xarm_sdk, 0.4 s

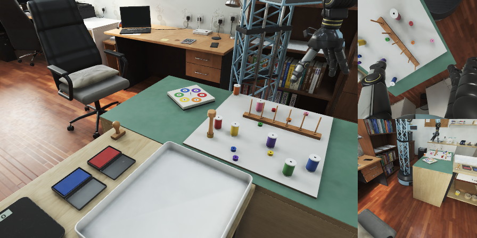R 568 -223 1023, 0 0 -100, 0 100 0, 152, tips 0 -93 176, 30 121 160, 0 90 178, -30 121 160. Base. Camera 1222 -977 1390, -80 24 -56, 30 95 -2
arm.set_servo_cartesian([568.2, -222.6, 1023.4, -180.0, -0.2, 180.0])
arm.set_gripper_position(850)
arm.move_thumb(0.0, -92.6, 175.9)
arm.move_index(30.3, 121.2, 160.1)
arm.move_middle(0.0, 90.2, 178.2)
arm.move_ring(-30.3, 121.2, 160.1)
base.move(0.0, 0.0, 0.0)

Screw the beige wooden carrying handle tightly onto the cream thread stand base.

arm.set_servo_cartesian([565.8, -223.1, 1024.6, -180.0, 0.0, 180.0])
arm.move_thumb(0.0, -92.3, 176.1)
arm.move_index(30.3, 125.5, 155.9)
arm.move_ring(-30.3, 125.5, 155.9)
base.move(1.8, 0.0, -3.0)
